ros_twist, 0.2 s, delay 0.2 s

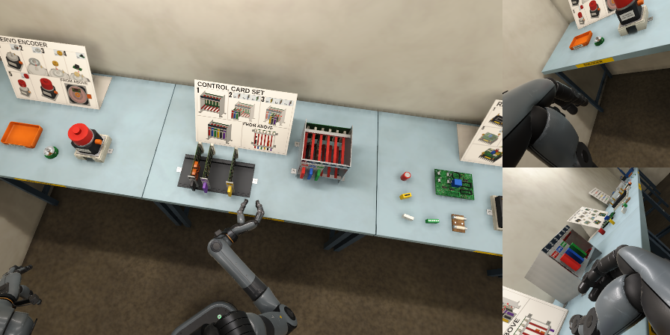R 415 -509 77, 73 -68 0, -68 -73 0, 29, tips 17 24 123, 26 70 125, 6 70 124, -15 70 121. L 546 262 233, 0 0 -100, -100 0 0, 96, tips 17 13 122, 29 -106 123, 6 -107 125, -18 -107 121. Base. Camera 104 -305 1368, 32 -21 -93, -55 -83 0

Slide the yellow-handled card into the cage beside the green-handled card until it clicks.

right_twist: {linear: {x: 0.101, y: 0.124, z: -0.006}, angular: {x: 0.00, y: 0.00, z: 0.00}}
right_gripper: {position: 0.029}
right_thumb: {thumb_x: 0.000, thumb_y: 0.000, thumb_z: 0.000}
right_index: {index_x: 0.000, index_y: 0.000, index_z: 0.000}
right_middle: {middle_x: 0.000, middle_y: 0.000, middle_z: 0.000}
right_ring: {ring_x: 0.000, ring_y: 0.000, ring_z: 0.000}
left_twist: {linear: {x: 0.000, y: 0.000, z: 0.000}, angular: {x: 0.00, y: 0.00, z: 0.00}}
left_gripper: {position: 0.096}
left_thumb: {thumb_x: 0.000, thumb_y: 0.000, thumb_z: 0.000}
left_index: {index_x: 0.000, index_y: 0.000, index_z: 0.000}
left_middle: {middle_x: 0.000, middle_y: 0.000, middle_z: 0.000}
left_ring: {ring_x: 0.000, ring_y: 0.000, ring_z: 0.000}
cmd_vel: {linear: {x: 0.000, y: 0.000}, angular: {z: 0.00}}
